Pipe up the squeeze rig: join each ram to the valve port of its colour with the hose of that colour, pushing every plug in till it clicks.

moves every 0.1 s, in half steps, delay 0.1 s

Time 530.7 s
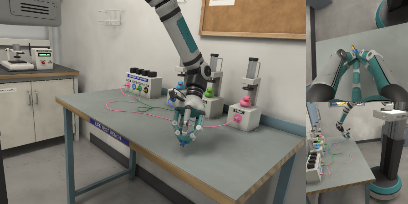C516 R530574421480580444529560575009t500489646i510497645m509510647r490509646l490496645e480446441

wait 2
R497498500
R495494504500498500500
R493482510500490500500
R486472525499482498500
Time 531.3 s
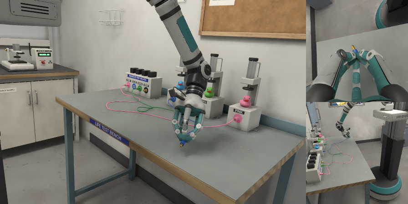C516 R530573422481580443526560575009t500489646i510497645m509510647r490509646l490496645e479444442

R473468547499472498500
R462468570499466498500
R454472586499460498500
R451478596498458497500
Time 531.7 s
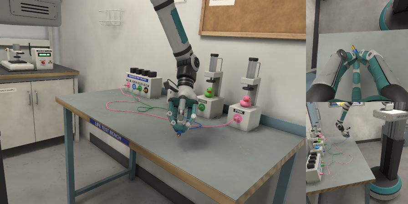C516 R525568433494580440512560579009t500489646i510497645m509510647r490509646l490496645e474432453

R450482597499458496500
R450484597500458497500
R450486597500458497500
R451488599500458497500
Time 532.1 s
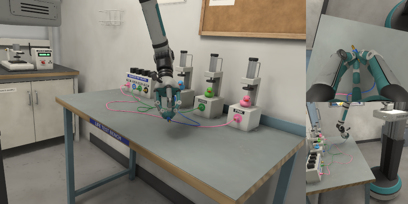C516 R514564457518579441485561578009t500489646i510497645m509510647r491509646l490496645e464424468

R453490597500458497500
R451494596500458497500
R453494595500458497500
R454494596503460498500
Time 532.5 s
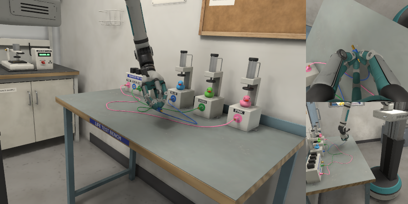C516 R505562479537578450463562569009t500489646i510497645m509510647r491509646l490496645e452420480

R454496596503460498500
R454496596503458498500
R453496595503458498500
R454498596503458498500
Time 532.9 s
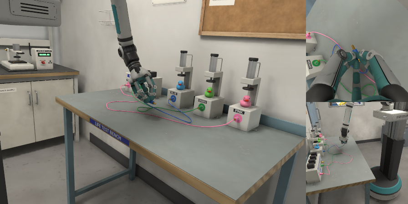C516 R496562498550578463447562558009t500489646i510497645m509510647r491509646l490496645e441419489

R457498597503458498500
R459498595503460498500
R457500594503460498500
R456502595503458498500
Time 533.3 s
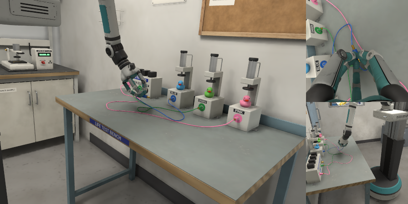C516 R486562522561577483432562538009t500489646i510497645m509510647r491509646l490496645e430420496

R459500595504458499500
R459500595503458500500
R460502594503458500500
R461504596504458499500
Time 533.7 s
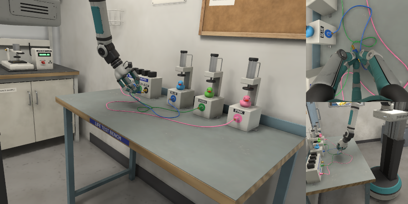C516 R477563544564577504424562516009t500489646i510497645m509510647r491509646l490496645e423422500

R463504597504458499500
R463504597504458499500
R464504596506456501500
R464506596506456501500
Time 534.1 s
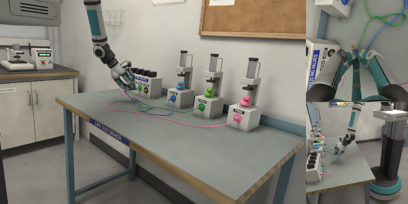C516 R469564566559576525422563493009t500489646i510497645m509510647r491509646l490496645e418427503

R467508597506458501500
R469510600506458501500
R472514600504456502500
R479516595504456502500
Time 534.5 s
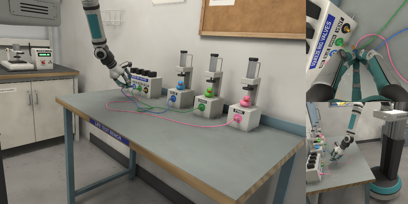C516 R462567588548576544428563471009t500489646i510497645m509510647r491509646l490496645e417435505

R488518584504460502500
R497518567504468502500
R505516544504476502500
R508510521504486502500
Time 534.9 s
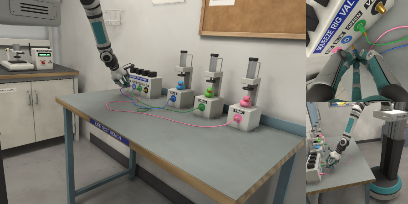C516 R460571604535575556436563456009t500489646i510497645m509510647r491509646l490496645e419446505

R508504507501494502500
hold
hold
hold
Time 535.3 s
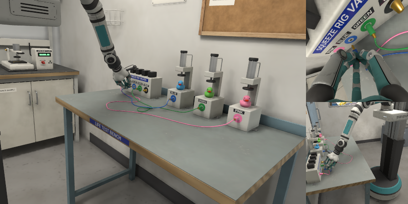C516 R461572605533575557437563454009t500489646i510497645m509510647r491509646l490496645e420448505

hold
hold
R501496492
R503496490
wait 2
